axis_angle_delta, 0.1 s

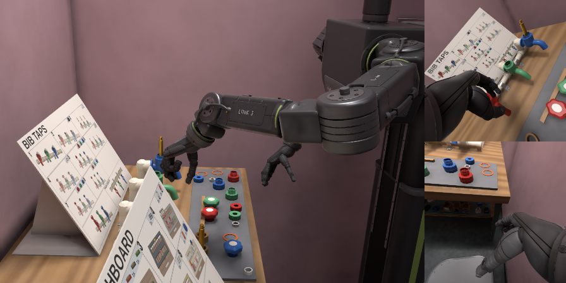R 207 -197 -24, -3 54 -84, 84 -44 -31, 81, tips 13 -10 103, 18 89 104, 3 90 105, -11 90 102, -24 88 86. L 538 150 148, 0 0 -100, -88 48 0, 26, tips 12 -20 105, 20 -58 106, 6 -59 105, -9 -34 55, -18 -33 50. Camera 573 1100 570, -11 -94 -33, -99 10 3

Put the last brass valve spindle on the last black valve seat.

right position: 0.0 0.0 0.0
left position: -2.2 6.0 -2.0; rotation: -0.01 0.00 -1.00 3.4; gripper: 2.5; thumb: 0.0 0.0 0.0; middle: 0.0 0.0 0.0; ring: 0.0 0.0 0.0; little: 0.0 0.0 -0.1
